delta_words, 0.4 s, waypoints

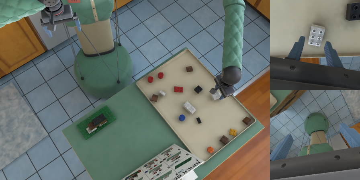R -316 886 660, 0 100 0, -97 0 -22, 110. L 409 1287 543, 0 100 0, -35 0 94, 47. Camera 1335, -3 91 40, 100 3 0

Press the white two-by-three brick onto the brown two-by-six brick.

R right 0 L down 18
